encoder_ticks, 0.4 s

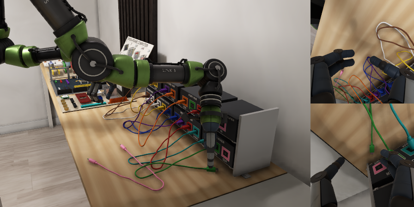R joints 10 24 61 -38 -99 -66, 573 -379 864, 5 -3 -100, 57 82 0, 86, tips 0 -52 145, 12 51 146, -12 51 147. L joints -31 -16 115 -34 -77 -118, 383 110 896, 2 -2 -100, 87 49 0, 32, tips 0 25 130, 12 -24 131, -12 -24 131. Torso joints 736. Base. Camera 114 -978 1305, 39 85 -36, 91 -42 0
2163,2327,2742,1620,917,1300,86,0,-52,145,12,51,146,-12,51,147,1699,1860,3352,1658,1176,710,32,0,25,130,12,-24,131,-12,-24,131,736,0,0,2048

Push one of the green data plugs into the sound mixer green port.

2164,2385,2555,1628,1017,1373,85,0,-52,146,12,50,146,-12,51,147,1699,1861,3352,1658,1176,710,32,0,25,130,12,-24,131,-12,-24,131,736,0,0,2048
